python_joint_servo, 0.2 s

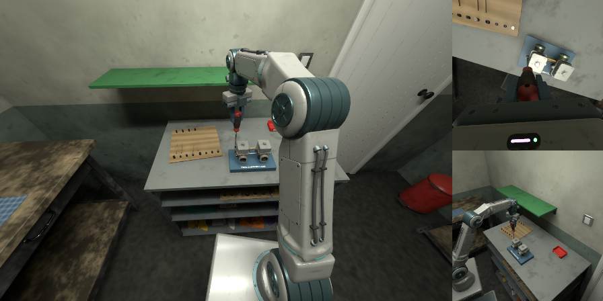R joints -14 26 11 73 -5 84 169, 566 189 292, -5 -2 -100, 58 -82 -1, 31. Torso joints 509. Camera 3 161 672, 69 9 -72, 13 -99 0
arm.servo_j([-0.239, 0.460, 0.185, 1.277, -0.084, 1.468, 2.946])
arm.gripper.move(0.031)
torso.move(0.509)

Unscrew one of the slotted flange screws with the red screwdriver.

arm.servo_j([-0.239, 0.458, 0.185, 1.289, -0.085, 1.457, 2.943])
arm.gripper.move(0.023)
